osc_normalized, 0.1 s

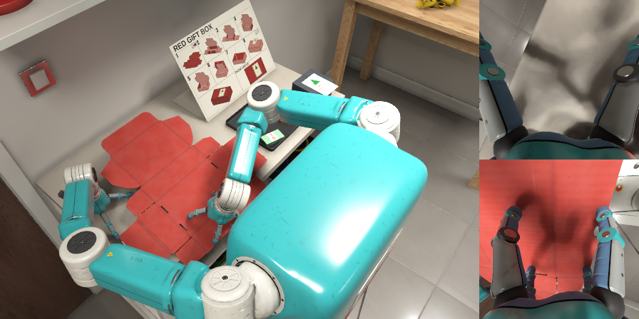R 327 39 900, 40 0 -92, -65 70 -28, 126, tips 0 -73 123, 73 0 123, 0 73 123, -73 0 123. L 603 246 881, 8 -4 -100, 98 -19 9, 126, tips 0 105 99, 104 0 100, 0 -104 100, -104 0 100. Base. Camera -148 447 1901, 43 -48 -76, -76 -65 -2

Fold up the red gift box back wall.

[0.000, 0.000, 0.000, 0.001, 0.006, 0.000, -1.00, 0.000, 0.000, 0.000, 0.000, 0.000, 0.000, 0.000, 0.000, 0.000, 0.000, 0.000, 0.000, -0.002, -0.063, -0.001, -0.007, 0.001, -0.022, -1.00, 0.000, 0.000, 0.000, 0.000, 0.000, 0.000, 0.000, 0.000, 0.000, 0.000, 0.000, 0.000, 0.000, 0.000, 0.000]
